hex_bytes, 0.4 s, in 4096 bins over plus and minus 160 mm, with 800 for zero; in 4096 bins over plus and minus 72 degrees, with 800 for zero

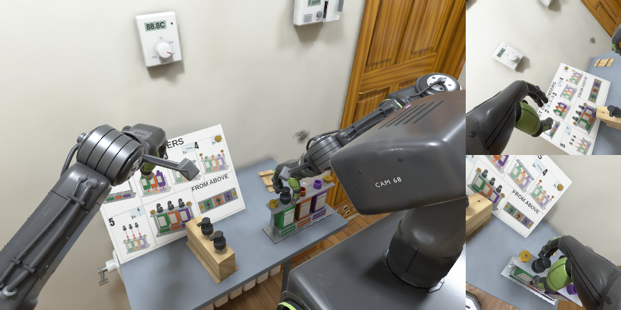R 130 570 602, 1 100 -1, -51 2 86, 43, tips 15 18 125, 24 76 126, 6 76 125, -10 40 64, -21 39 57. L -181 357 478, -22 90 37, -16 35 -92, 31, tips 15 -24 124, 24 -70 125, 6 -70 125, -10 -40 66, -21 -39 60. Base. Camera 1625, -2 58 82, 100 4 0

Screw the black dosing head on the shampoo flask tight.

7FB8027F27F98083D28CB8008008008008008008008008008018008107FB8028128057F9801800800800ABE800800800800800800800800800800800800800800800800800800
